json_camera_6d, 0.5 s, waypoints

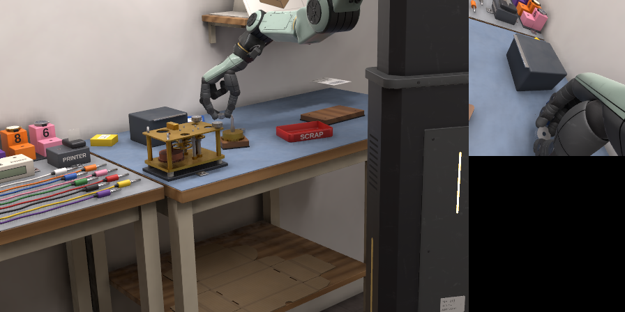R -39 -120 1987, 4 96 28, -99 0 15, 14, tips 19 36 148, 31 70 150, 8 69 149, -13 51 67. Base. Camera 510, -4 -96 -29
{"arm": {"position": [-0.039, -0.120, 1.987], "rotation": [-0.142, 0.281, -0.949, -0.989, 0.002, 0.148], "gripper": 0.014, "thumb": [0.019, 0.036, 0.148], "index": [0.031, 0.070, 0.150], "middle": [0.008, 0.069, 0.149], "ring": [-0.013, 0.051, 0.067]}, "base": [0.000, 0.000, 0.000]}

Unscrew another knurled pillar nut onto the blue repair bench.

{"arm": {"position": [-0.026, -0.097, 2.022], "rotation": [-0.140, 0.291, -0.947, -0.989, 0.002, 0.147], "gripper": 0.000, "thumb": [0.020, 0.052, 0.143], "index": [0.029, 0.059, 0.146], "middle": [0.008, 0.063, 0.146], "ring": [-0.013, 0.051, 0.067]}, "base": [0.000, 0.000, 0.000]}
